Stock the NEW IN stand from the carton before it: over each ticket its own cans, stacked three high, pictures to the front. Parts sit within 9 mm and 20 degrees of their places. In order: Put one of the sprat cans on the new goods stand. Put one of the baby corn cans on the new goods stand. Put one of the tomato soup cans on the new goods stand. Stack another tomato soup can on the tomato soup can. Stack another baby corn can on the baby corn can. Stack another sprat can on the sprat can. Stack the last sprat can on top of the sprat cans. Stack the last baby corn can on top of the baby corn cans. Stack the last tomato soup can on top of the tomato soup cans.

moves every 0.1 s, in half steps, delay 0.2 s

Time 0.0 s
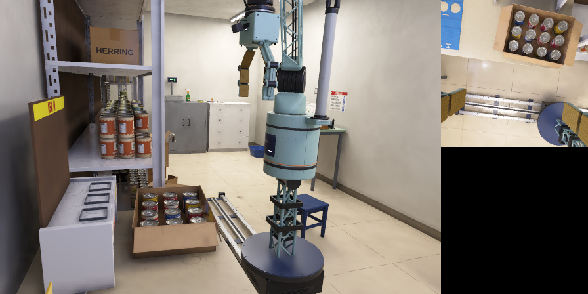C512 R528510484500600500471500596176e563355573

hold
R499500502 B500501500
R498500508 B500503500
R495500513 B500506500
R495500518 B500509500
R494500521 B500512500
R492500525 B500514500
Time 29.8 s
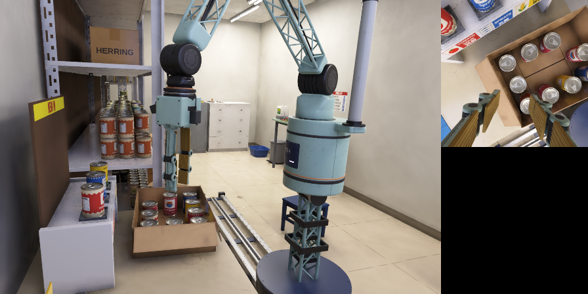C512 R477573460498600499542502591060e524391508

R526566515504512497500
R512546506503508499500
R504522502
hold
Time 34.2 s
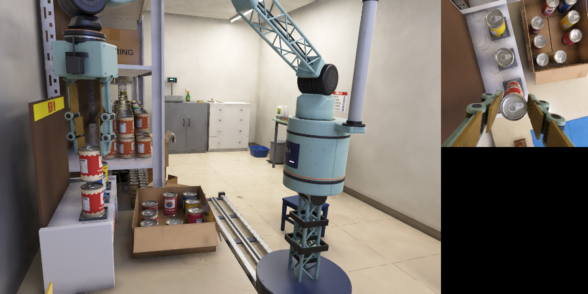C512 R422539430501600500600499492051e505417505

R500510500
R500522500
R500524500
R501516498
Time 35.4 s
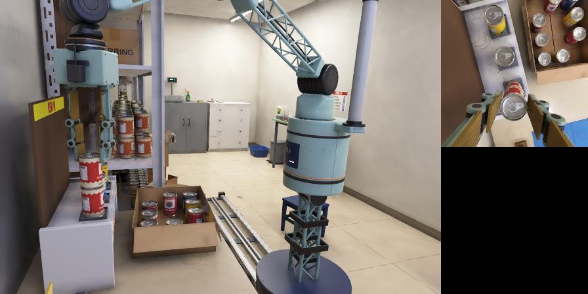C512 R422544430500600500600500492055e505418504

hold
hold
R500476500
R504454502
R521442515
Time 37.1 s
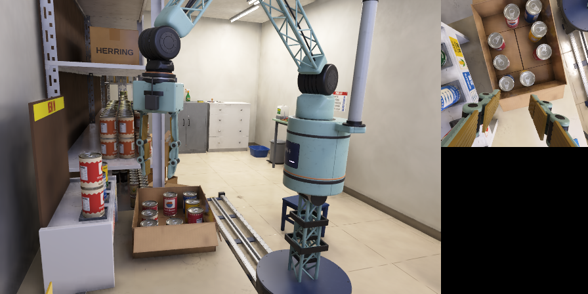C512 R460563456499600499599501483060e519392512

R529594519
R517570511500502500500
R508546506
R503522504
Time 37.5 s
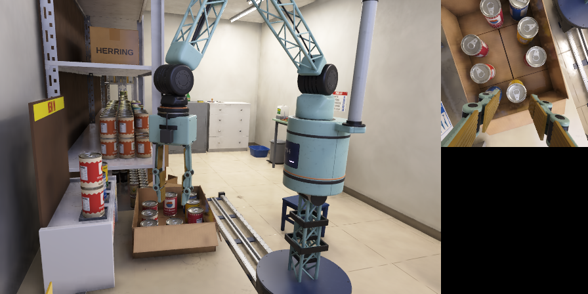C512 R469587462500600500598500479060e514403506

hold
hold
hold
hold
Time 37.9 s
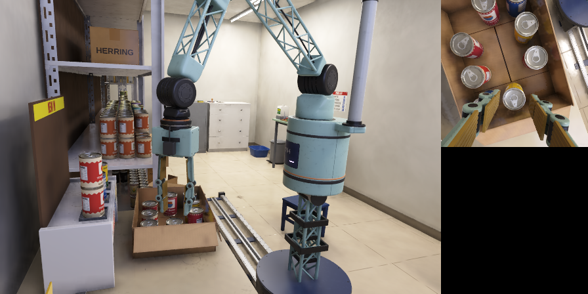C512 R470591462500600500598500479060e514405505

R500520500
R500540500
R502552501
R502548501
R500532500
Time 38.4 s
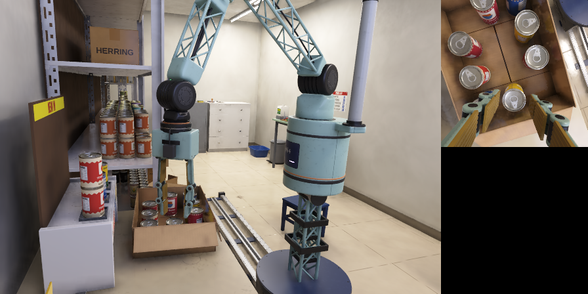C512 R470595462500600500598500479060e512408504

R500522500500500500482
R500510500
hold
R500504500
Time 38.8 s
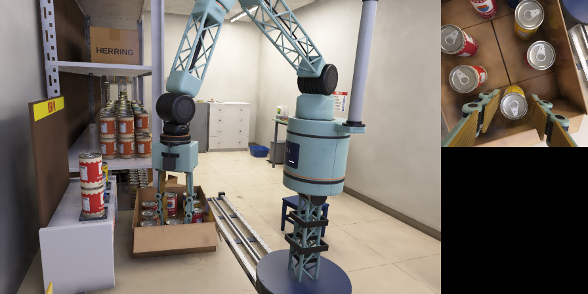C512 R470602462500600500598500479060e510414502

hold
hold
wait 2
R500478500
R499448502
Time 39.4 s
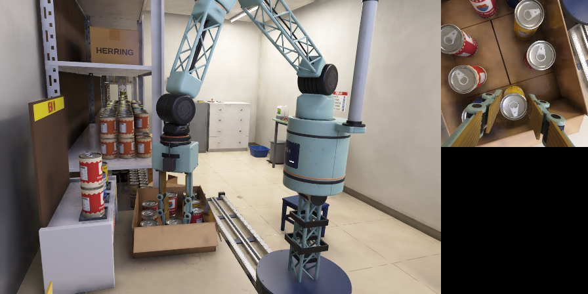C512 R470603462500600500598500479051e510414502

R496404503500498500500
R489380504500492500500
R472368506503476499500
R457370510503460499500
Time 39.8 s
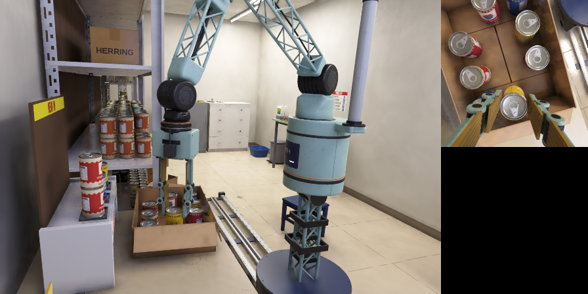C512 R469590463499600499598501480051e513407505

R440382512501442498500
R431394517501430498500
R419406517500424500500
R417418518502424501500
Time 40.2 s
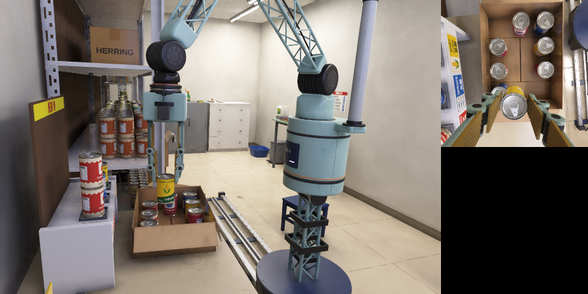C512 R460564465500600500599500512051e518391515

R410430519501424503500
R403440523499424502500
R400448525499426502500
R395460525499426502500
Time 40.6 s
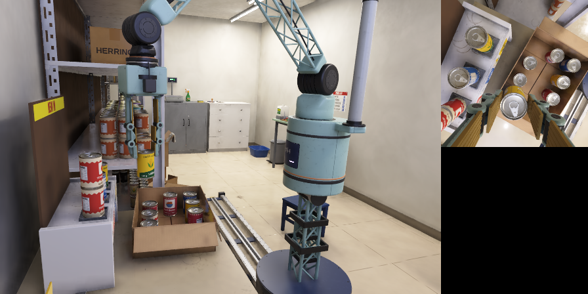C512 R443548469501600500578499563051e514387523

R393470524499426502500
R393482526501428503500
R395492525500434504500
R414500519497446505500
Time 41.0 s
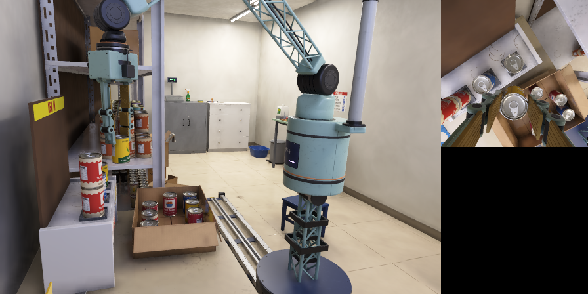C512 R418539475502600501529499596051e502395530

R437504513498464504500
R465502507500482504500
R487502503500494504500
hold
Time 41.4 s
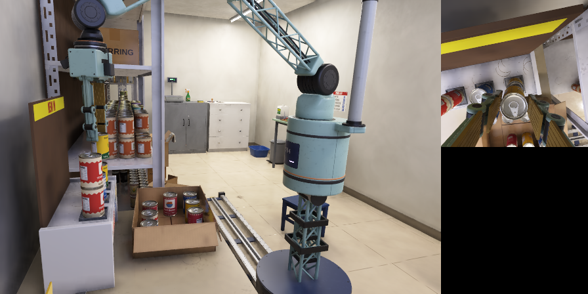C512 R405539478502600500501500600051e496402532

hold
R500500500
R500510500
R500518500
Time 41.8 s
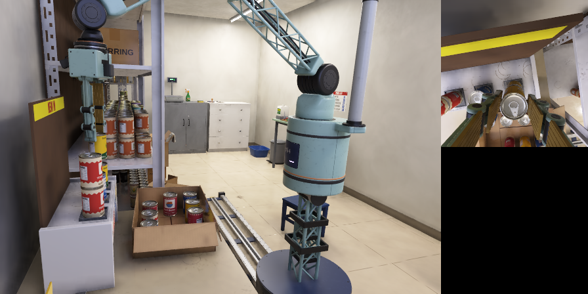C512 R404540478500600500500500600051e496402532

R500522500
R500516500
R500508500
hold
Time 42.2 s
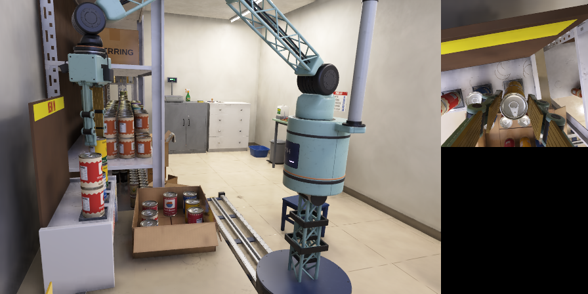C512 R404543478500600500500500600051e495404532

hold
R500500500500500500514
hold
hold
hold
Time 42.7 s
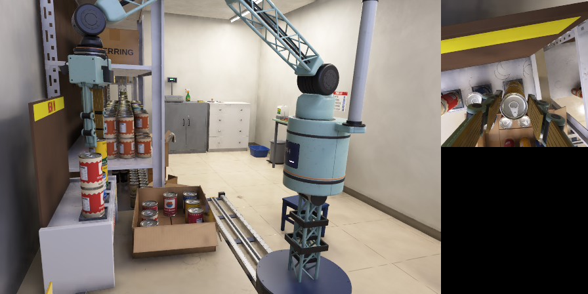C512 R404544478500600500500500600052e494404531

hold
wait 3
R503476499
R510454503
R538448513500498500500
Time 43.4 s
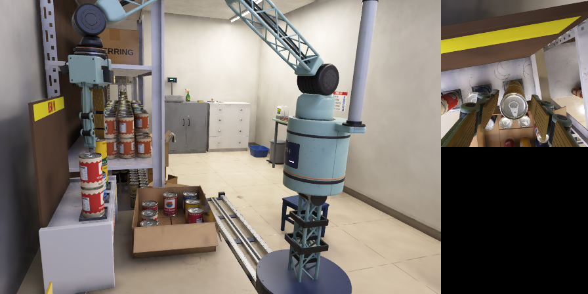C512 R404544478500600500500500600065e494404531

R571466525500496500495
R600488537500490500500
R617502548501484498500
R621520557502476496500
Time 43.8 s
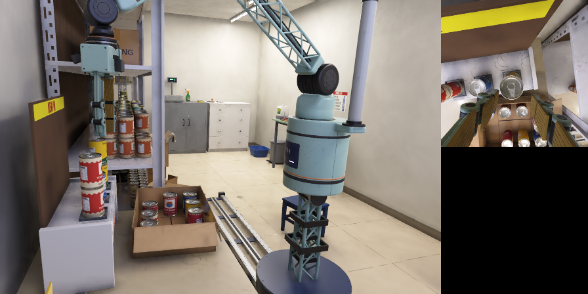C512 R414535481499600499498501600065e501394534

R618532560502470496500
R612542561502462496500
R607552563503454495500
R600566564504448496500
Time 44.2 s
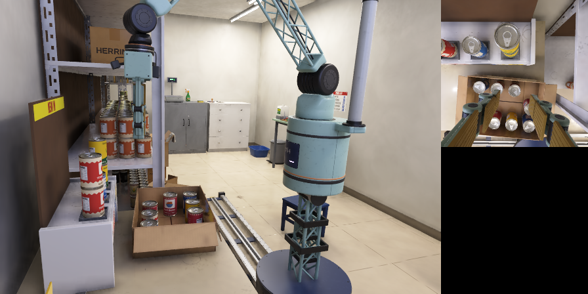C512 R441541495498600499476501597060e516375541

R594578563504444496500
R586586561502444496500
R576594559502448496500
R563606552502456496500
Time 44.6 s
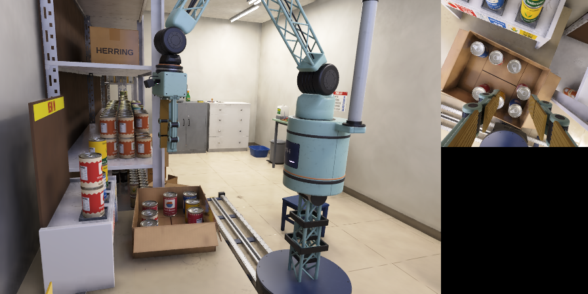C512 R459554506498600499445500583060e518373542

R554612543502462496500
R539610533502470496500
R527598523503476499500
R512574511502484501500
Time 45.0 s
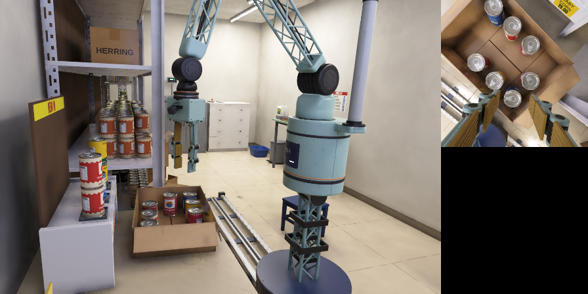C512 R471576516500600499422500562060e511380540

R504548504500490500500
R501522503
hold
hold
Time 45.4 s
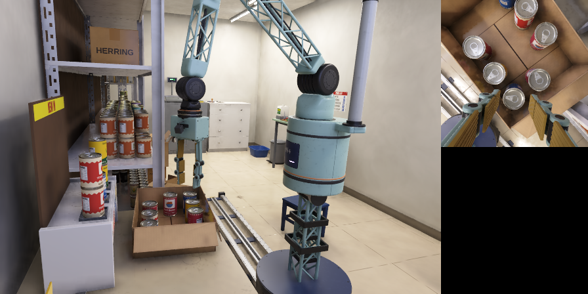C512 R474590518500600500415500553060e502391535

hold
R499520497
R501540498
R501554498
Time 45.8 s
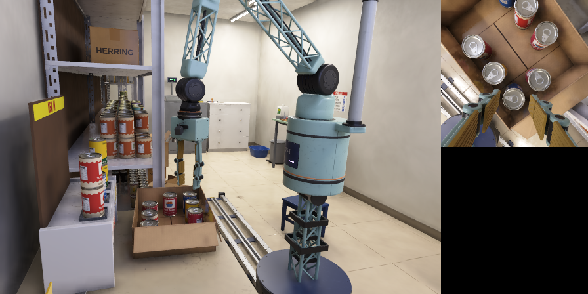C512 R474590518500600500416500554060e502392535

R500548500
R500532500
R498520499500500500482
R500510500
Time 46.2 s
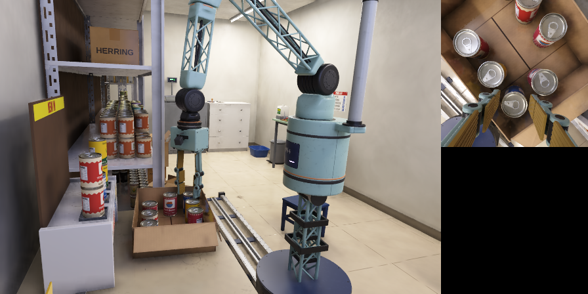C512 R474600518500600500416500554060e497400532

R500506500
R500504500
hold
hold
